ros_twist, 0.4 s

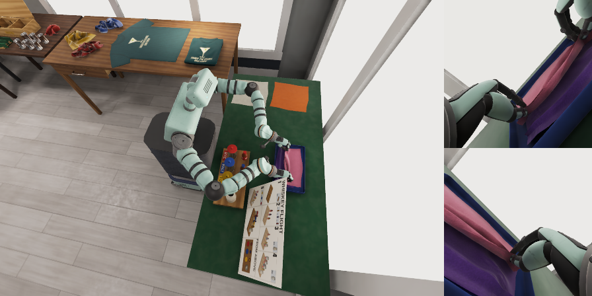R 727 -237 35, 42 -3 -91, 90 -8 42, 0, tips 13 37 102, 18 48 105, 3 48 104. L 709 -44 35, 42 -4 -91, -90 8 -42, 0, tips 14 -34 105, 18 -45 105, 2 -38 105. Base. Camera 517 -686 1129, -16 46 -87, 98 21 -6

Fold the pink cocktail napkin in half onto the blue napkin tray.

right_twist: {linear: {x: -0.012, y: 0.000, z: -0.003}, angular: {x: 0.00, y: 0.01, z: -0.02}}
right_gripper: {position: 0.000}
right_thumb: {thumb_x: 0.000, thumb_y: 0.000, thumb_z: 0.000}
right_index: {index_x: 0.000, index_y: 0.000, index_z: 0.000}
right_middle: {middle_x: 0.000, middle_y: 0.000, middle_z: 0.000}
left_twist: {linear: {x: -0.010, y: 0.001, z: 0.001}, angular: {x: 0.00, y: 0.00, z: 0.00}}
left_gripper: {position: 0.000}
left_thumb: {thumb_x: 0.000, thumb_y: 0.000, thumb_z: 0.000}
left_index: {index_x: 0.000, index_y: 0.000, index_z: 0.000}
left_middle: {middle_x: 0.000, middle_y: 0.000, middle_z: 0.000}
cmd_vel: {linear: {x: 0.000, y: 0.000}, angular: {z: 0.000}}
